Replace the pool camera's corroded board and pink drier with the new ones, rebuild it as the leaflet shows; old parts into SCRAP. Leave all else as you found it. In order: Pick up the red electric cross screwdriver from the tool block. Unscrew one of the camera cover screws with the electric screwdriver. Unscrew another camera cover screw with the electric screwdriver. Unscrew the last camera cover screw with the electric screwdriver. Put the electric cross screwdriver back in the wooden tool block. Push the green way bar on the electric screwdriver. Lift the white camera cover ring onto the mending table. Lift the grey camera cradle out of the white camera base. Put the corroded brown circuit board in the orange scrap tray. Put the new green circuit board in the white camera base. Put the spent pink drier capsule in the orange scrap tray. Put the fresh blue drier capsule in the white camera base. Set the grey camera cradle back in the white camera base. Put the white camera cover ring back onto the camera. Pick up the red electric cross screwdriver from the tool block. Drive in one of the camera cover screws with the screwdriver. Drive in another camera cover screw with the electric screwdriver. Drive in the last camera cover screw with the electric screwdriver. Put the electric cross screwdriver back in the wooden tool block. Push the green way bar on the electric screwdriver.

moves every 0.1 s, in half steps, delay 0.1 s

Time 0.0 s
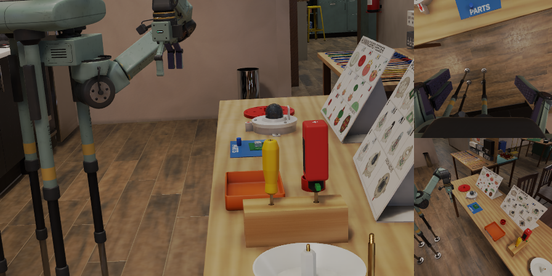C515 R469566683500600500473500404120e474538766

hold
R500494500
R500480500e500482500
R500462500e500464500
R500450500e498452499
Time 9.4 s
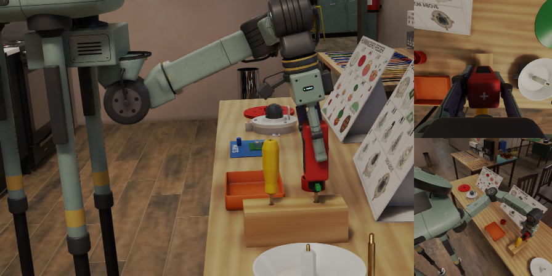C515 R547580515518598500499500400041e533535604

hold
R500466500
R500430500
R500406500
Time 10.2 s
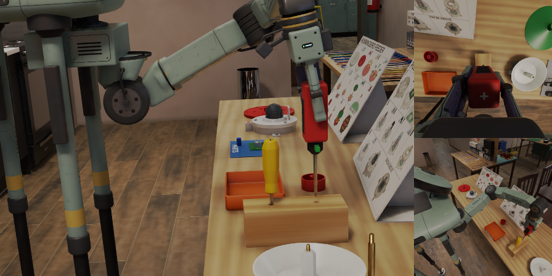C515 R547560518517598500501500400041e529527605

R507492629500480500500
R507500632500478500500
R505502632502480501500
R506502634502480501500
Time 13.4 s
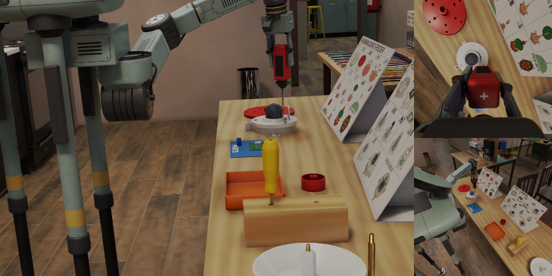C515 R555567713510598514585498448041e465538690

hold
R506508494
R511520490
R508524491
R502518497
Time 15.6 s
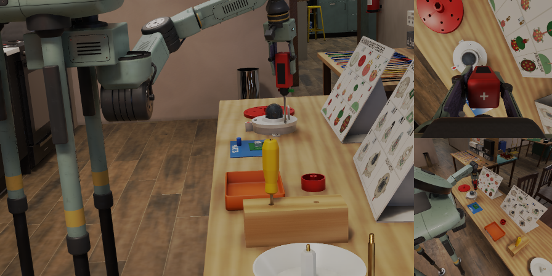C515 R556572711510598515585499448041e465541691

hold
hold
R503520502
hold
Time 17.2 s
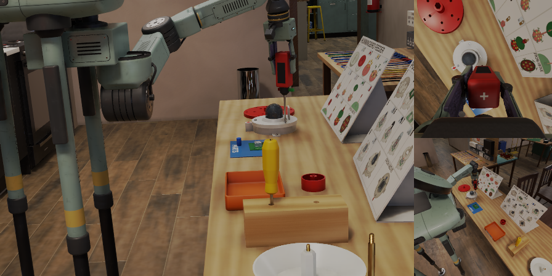C515 R556572711510598515585499448041e466541691

hold
hold
hold
hold
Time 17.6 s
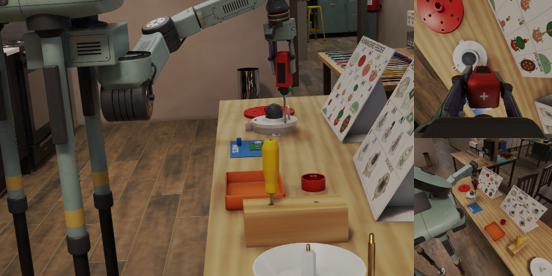C515 R556572711510598515585499448041e466541691

hold
R502516501
R502502501
R496484502
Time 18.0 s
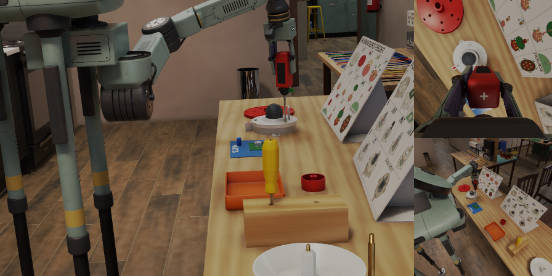C515 R556572711510598515585499448041e466541691

R471466505
R438456513
R412468535
R407488555
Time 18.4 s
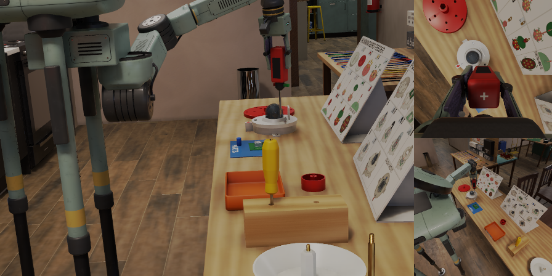C515 R551567713511598514585498448041e461538691

R424510561
R450524554
R476526535
R492518514
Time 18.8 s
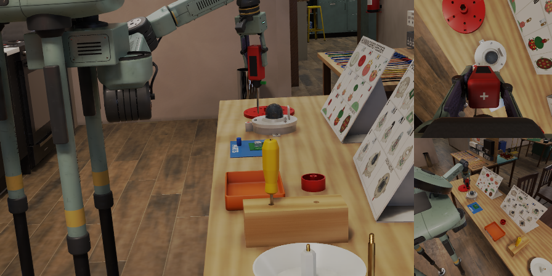C515 R535567724511598514585498448041e448541692

hold
R499500497
hold
hold
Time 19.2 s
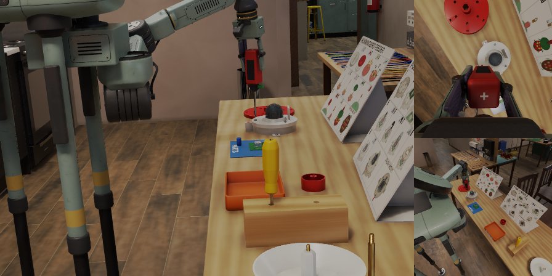C515 R534570726510598514585498448041e447542693

R499504502
R501510503500498500500
R501512503
R500510500
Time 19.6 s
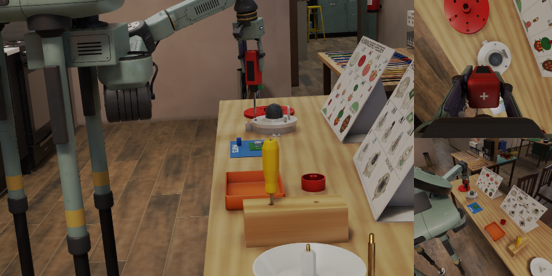C515 R534571726510598514586498448041e446542693

R498506499
hold
hold
hold
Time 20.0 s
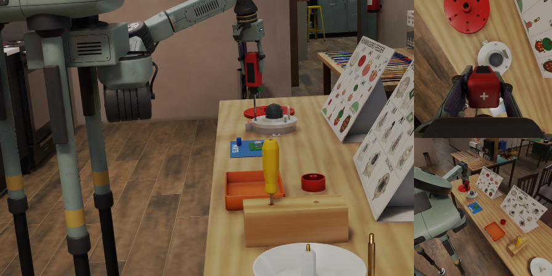C515 R534572726511598514586498449041e446543693

R500510500
R500516500
R502518501
hold
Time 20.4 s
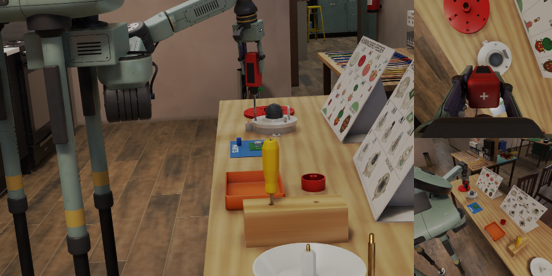C515 R534572726511598515586498449041e446543693

hold
hold
hold
hold
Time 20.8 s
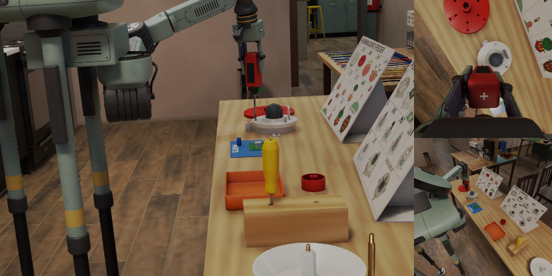C515 R534572726511598515586498449041e446543693

hold
hold
hold
hold
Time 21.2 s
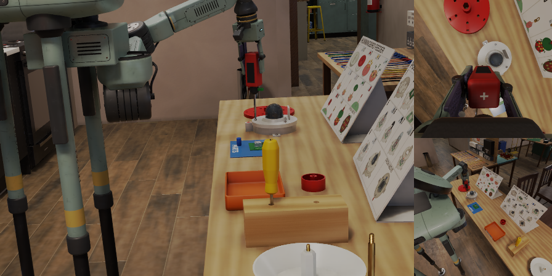C515 R534572726511598515586498449041e446543693

hold
hold
R501518503
hold
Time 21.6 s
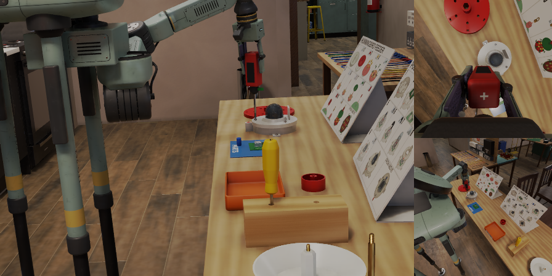C515 R534572726511598515586498449041e446543693

R501518503
R502518501
hold
R502518501
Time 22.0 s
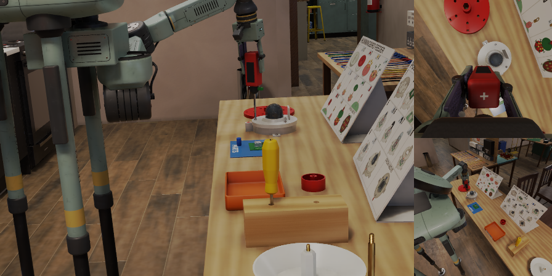C515 R534572726511598515586498449041e446543693

hold
R501518503
hold
hold
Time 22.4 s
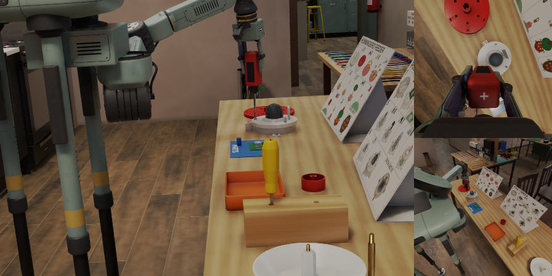C515 R534572726511598515586498449041e446543693

R502518501
hold
hold
hold
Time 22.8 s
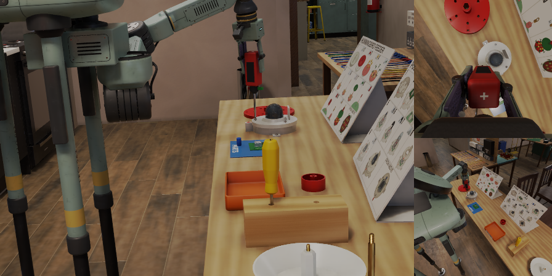C515 R534572726511598515586498449041e446543693

hold
hold
hold
hold
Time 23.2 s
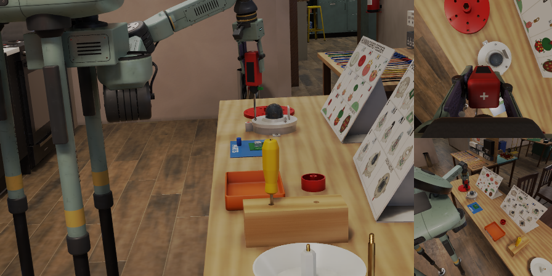C515 R534572726511598515586498449041e446543693

hold
R502500501
R506484506
R522466525
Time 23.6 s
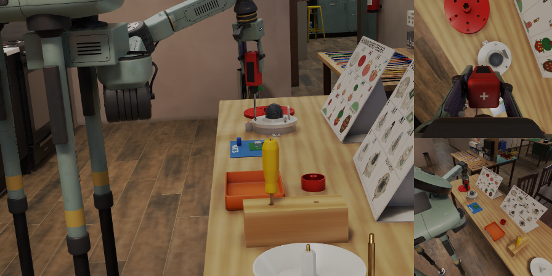C515 R534572726511598514586498449041e446543693

R541456544
R570468553
R593488551
R595510533
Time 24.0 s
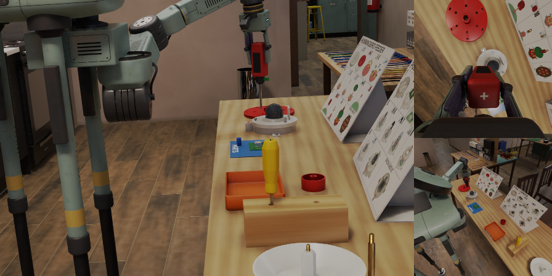C515 R542565733510599513586498449041e459539691

R575524516
R542524505
R513516501
R500508500
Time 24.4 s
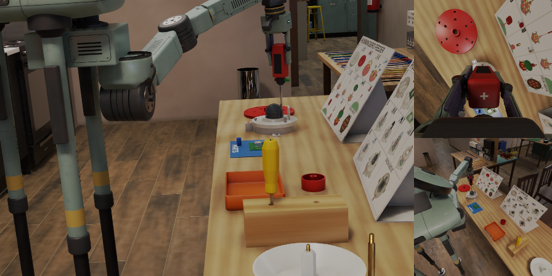C515 R557569738510599514586498449041e478540687

hold
hold
hold
R500502500
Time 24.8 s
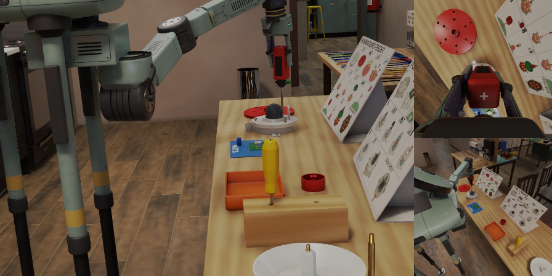C515 R557570738510598514586498449041e477540688

R502506501500502500500
R502510501
R500510500
R498506499
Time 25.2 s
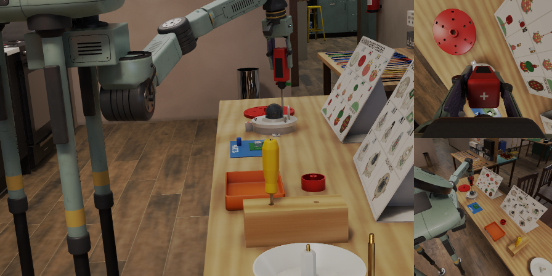C515 R558572738510598514585498448041e477541688

hold
R500500500
hold
R500502500
R500508500
R500514500
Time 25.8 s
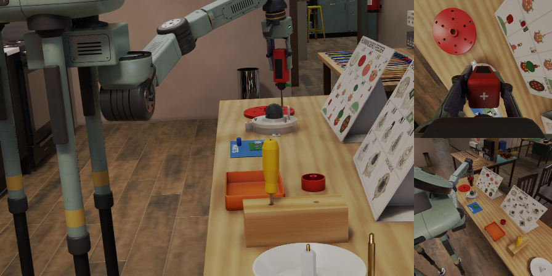C515 R557572738510598514585498448041e476542688

R502516501
R502516501
hold
hold
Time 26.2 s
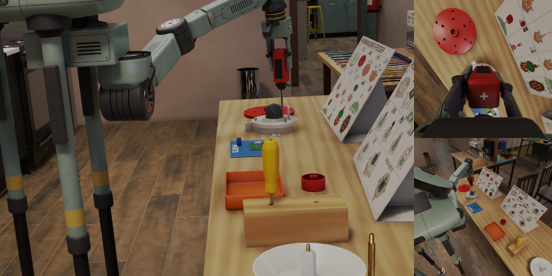C515 R557572738511598514585498448041e476542688

hold
hold
hold
hold
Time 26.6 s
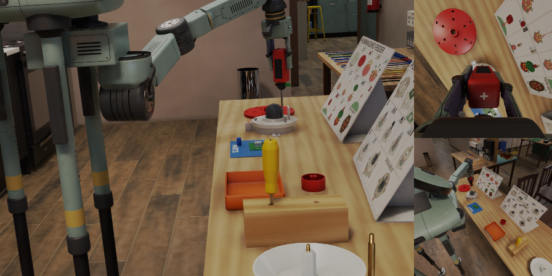C515 R557572738511598515585498448041e476542689

hold
hold
hold
hold
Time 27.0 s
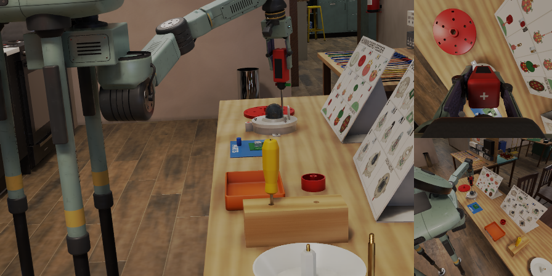C515 R557572738511598515585498448041e476542688

R502518501
hold
R501518503
hold
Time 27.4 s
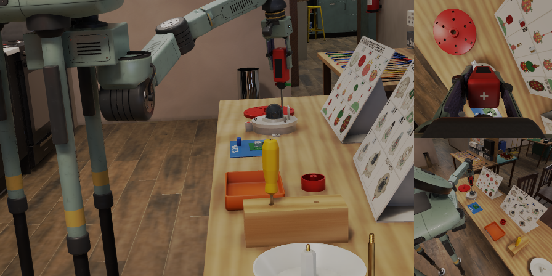C515 R557572738511598515585498448041e476542688

R503518502
hold
R502518501
hold
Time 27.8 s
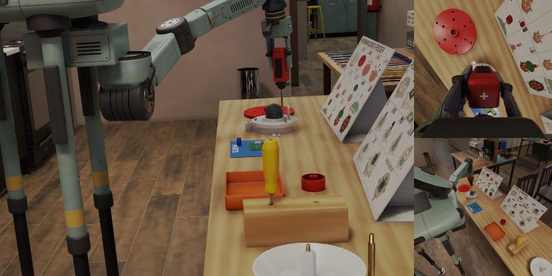C515 R557572738511598515585498448041e476541688

R501518503
hold
hold
hold
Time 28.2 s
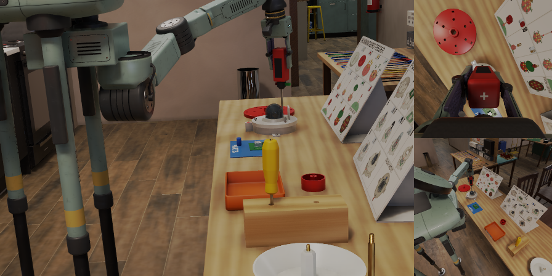C515 R557572738511598514585498448041e476541688

hold
hold
hold
hold
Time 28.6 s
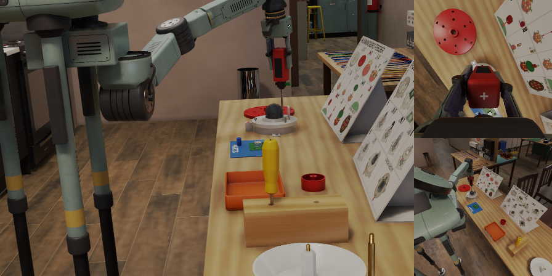C515 R557572738511598514585498448041e476541688

hold
hold
hold
R502500501
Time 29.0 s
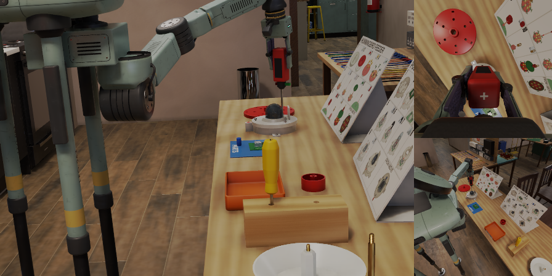C515 R557572738511598514585498448041e476541688

R503480499
R500444481499506502500
R497412456500512500500
R496422420501518498500
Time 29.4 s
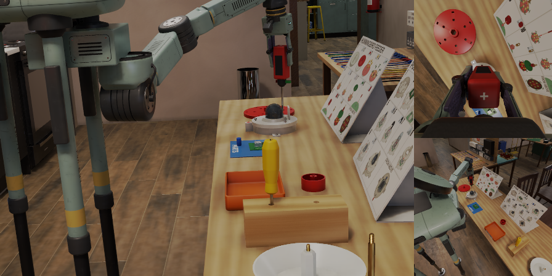C515 R557567737510599513585498447041e477539687

R495452391500520500500
R491476374499520502500
R492488365499520502500
R492496365497518501500
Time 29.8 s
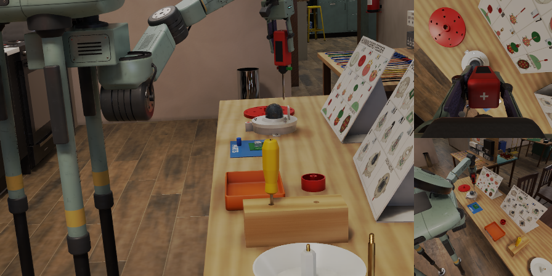C515 R557556716512598513577499436041e470533687

R492500365497516501500
R493500364497516501500
R493500364497518501500
R494498366497518501500
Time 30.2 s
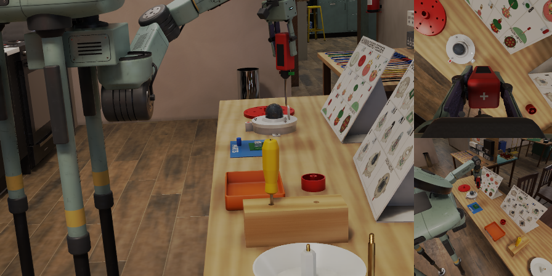C515 R555555689514598512568499427041e464532688

R494498362499518502500
R493498364499516502500
R492498365497516501500
R494498366498518499500
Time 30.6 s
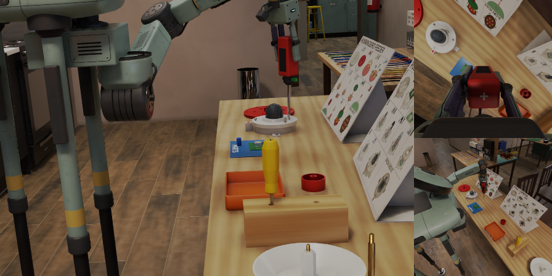C515 R554555661515598510559499419041e468530686

R494498362498518499500
R494498366499516502500
R492498365497516501500
R494498366498516499500
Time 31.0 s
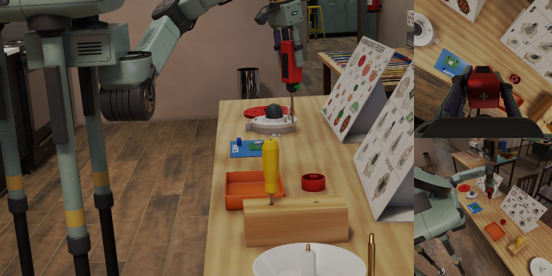C515 R553555633516598508549499413041e477526681

R494498366498518499500e580496455
R494498366499518502500e585498447
R495498365497518501500e583494439
R494498366498516499500e588502430
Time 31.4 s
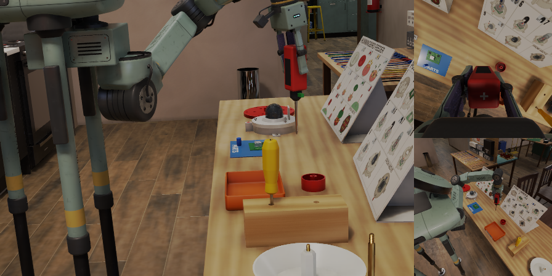C515 R551555605516598506537499407041e492523672

R493498364498516499500e585498421
R493498364498516499500e579498410
R492498365500518500500e576504404
R493498368498518499500e568502399
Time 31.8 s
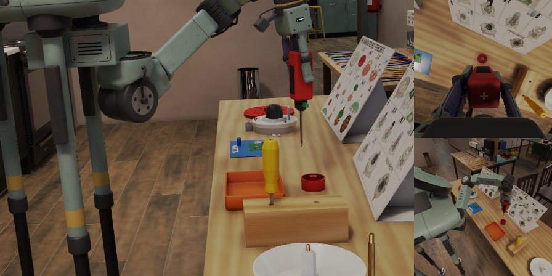C515 R550555577517598504527499404041e509522655

R494498366498516499500
R492496365498516499500e547496388
R493498368498518499500e548516381
R495500368498518499500e538516378
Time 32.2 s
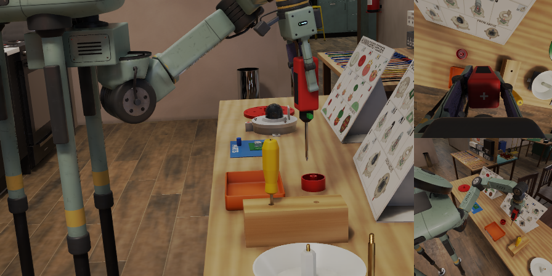C515 R549555549517598502515499401041e522522633

R494504369498518499500
R493514383498516499500
R495524405498514499500
R500522443498510499500
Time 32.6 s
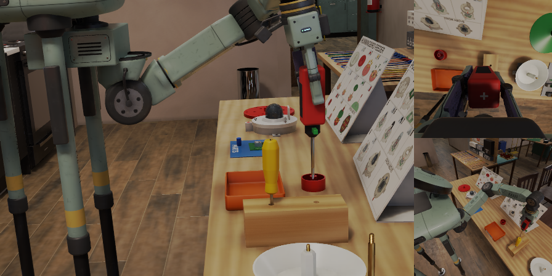C515 R547556523517599500502499400041e528524608

R501514479
R502504501
hold
hold
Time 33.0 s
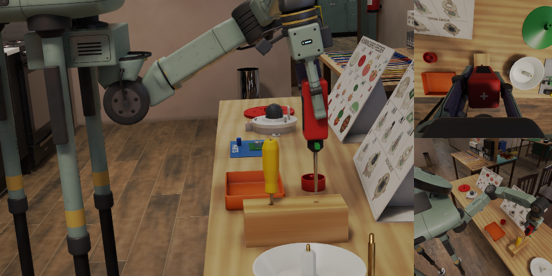C515 R547560515518598498498499400041e528526602

hold
R499510502
R499526502500498500500
R501548503
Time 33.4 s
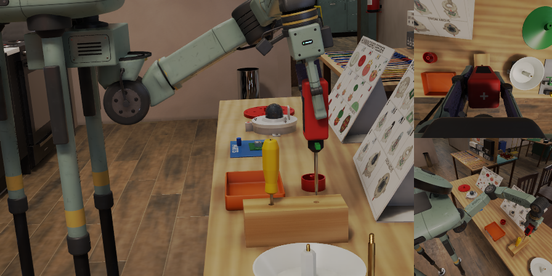C515 R547561515517598498498498400041e529526603

R502562501
R500570500
R500566500
R499544502
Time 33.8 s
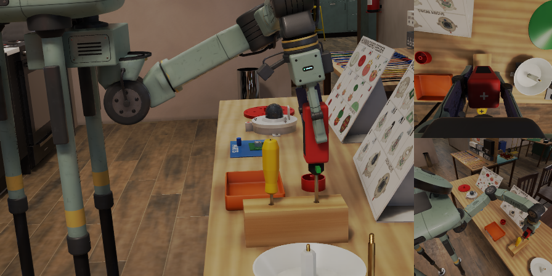C515 R547573516518598498499499400041e531532605

R499524502499500502515
R500508500
R500502500
hold
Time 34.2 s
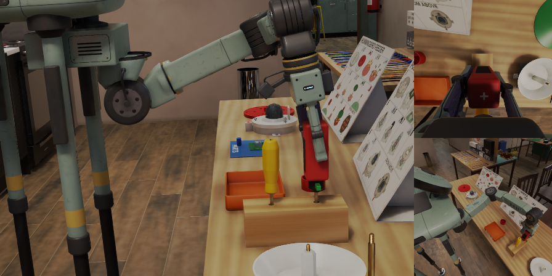C515 R547580516517599498499498400045e533535606

hold
hold
hold
hold
R494470501
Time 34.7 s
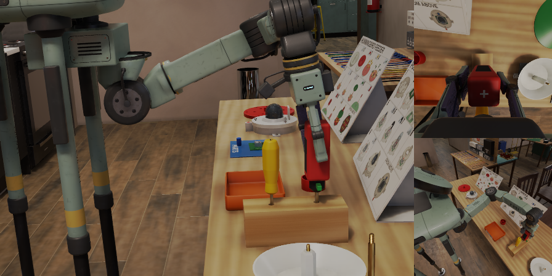C515 R547580516517599498499498400056e533535606

R490440501
R486418500
R486418496503500499460
R494434472510500504460
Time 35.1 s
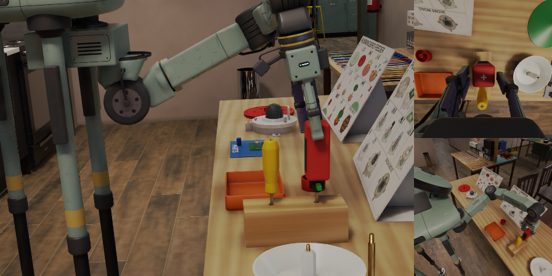C515 R545567516517599498499498400056e530530605

R502454444515498507460
R508484423519498507460
R513506414517498506460
R515530420517500506500
